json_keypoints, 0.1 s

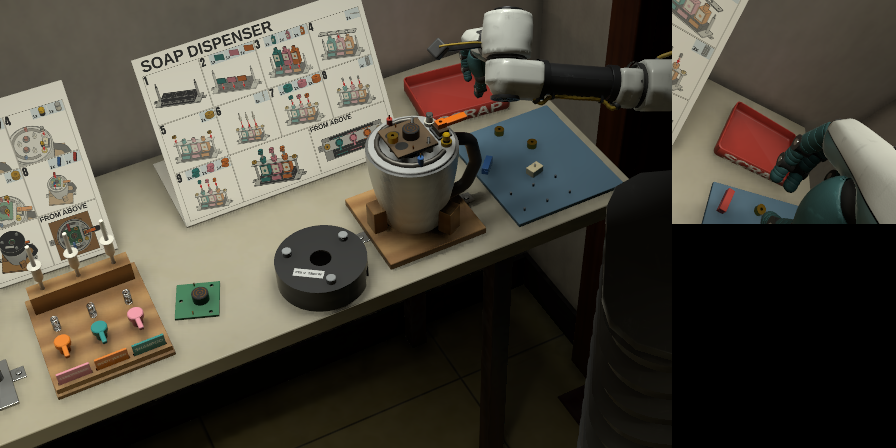R 363 -490 994, 4 -11 -99, 35 -93 12, 24, tips 15 27 124, 24 67 125, 6 66 125, -10 40 66, -21 39 59. Base. Camera 206 1011 2150, 19 -69 -70, -98 -20 -7
{"arm": {"points": [358.4, -476.3, 1112.9, 355.4, -469.3, 991.1, 370.7, -510.5, 996.4], "thumb": [15.2, 27.3, 123.9], "index": [23.5, 66.7, 124.9], "middle": [6.1, 66.4, 125.1], "ring": [-9.6, 40.1, 65.9], "little": [-21.4, 38.8, 59.5]}, "base": [0.0, 0.0, 0.000]}

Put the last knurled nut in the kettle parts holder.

{"arm": {"points": [397.5, -440.2, 1145.4, 395.9, -430.3, 1023.8, 408.0, -472.8, 1028.3], "thumb": [15.3, 27.4, 123.9], "middle": [6.1, 66.3, 125.2], "ring": [-9.6, 40.2, 66.0], "little": [-21.3, 39.3, 59.2]}}
